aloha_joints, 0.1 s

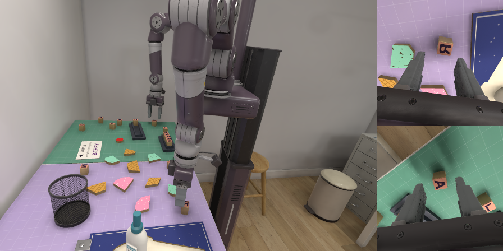R joints 20 28 62 96 -1 -5 -95, 284 -270 956, -1 0 -100, -97 23 1, 50. L joints 67 40 46 114 -2 -19 -74, 141 374 953, 0 -2 -100, 15 99 -2, 49. Torso joints 923. Base. Camera 196 852 1392, -10 -91 -39, -99 6 11
[1.168, 0.701, 0.803, 1.981, -0.033, -0.330, -1.287, 0.53, 0.352, 0.488, 1.086, 1.669, -0.026, -0.094, -1.667, 0.53, 0.923, 0.000, 0.000, 0.000]

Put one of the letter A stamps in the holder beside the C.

[1.179, 0.726, 0.802, 1.954, -0.005, -0.329, -1.320, 0.53, 0.351, 0.487, 1.087, 1.668, -0.020, -0.095, -1.672, 0.53, 0.923, 0.000, 0.000, 0.000]
